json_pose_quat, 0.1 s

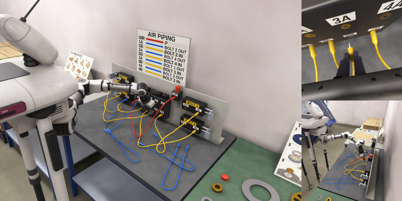R 869 -13 937, 42 0 -91, -1 -100 0, 12. Base. Camera -150 -853 1705, 69 57 -46, 65 -76 4
{"arm": {"position": [0.869, -0.013, 0.937], "rotation": [0.000, 0.977, -0.006, 0.213], "gripper": 0.012}, "base": [0.000, 0.000, 0.000]}

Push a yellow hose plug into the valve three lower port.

{"arm": {"position": [0.869, -0.013, 0.932], "gripper": 0.000}}
